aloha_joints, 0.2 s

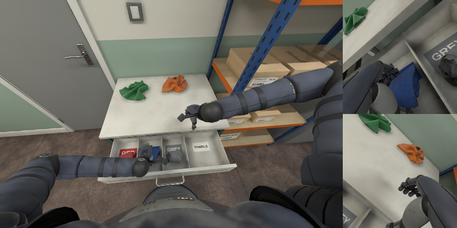R joints 102 43 -126 129 -143 61 -83, 461 -138 903, 0 -1 -100, 99 14 0, 76, tips 15 1 124, 21 92 125, 4 92 126, -12 93 122, -28 95 107. L joints 43 37 -104 116 -3 -80 103, 359 99 701, 1 0 -100, -100 -4 -1, 76, tips 15 -1 124, 21 -93 125, 4 -93 125, -13 -93 122, -28 -94 107. Torso joints 701. Base. Head -5 52. Camera 125 -7 1405, 61 -5 -79, -9 -100 0
[0.744, 0.638, -1.807, 2.024, -0.047, -1.400, 1.801, 0.79, 0.015, -0.001, 0.124, 0.021, -0.093, 0.125, 0.004, -0.093, 0.125, -0.013, -0.093, 0.122, -0.028, -0.094, 0.107, 1.787, 0.751, -2.204, 2.248, -2.488, 1.071, -1.440, 0.80, 0.015, 0.001, 0.124, 0.021, 0.092, 0.125, 0.004, 0.092, 0.126, -0.012, 0.093, 0.122, -0.028, 0.095, 0.107, 0.701, 0.000, 0.000, 0.000, -0.088, 0.907]

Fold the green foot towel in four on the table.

[0.757, 0.651, -1.790, 2.073, -0.026, -1.433, 1.781, 0.79, 0.015, -0.001, 0.124, 0.021, -0.093, 0.126, 0.004, -0.093, 0.125, -0.013, -0.093, 0.122, -0.028, -0.094, 0.108, 1.787, 0.751, -2.204, 2.248, -2.488, 1.071, -1.440, 0.80, 0.015, 0.001, 0.124, 0.021, 0.092, 0.125, 0.004, 0.093, 0.126, -0.012, 0.093, 0.122, -0.028, 0.095, 0.108, 0.701, 0.000, 0.000, 0.000, -0.086, 0.907]
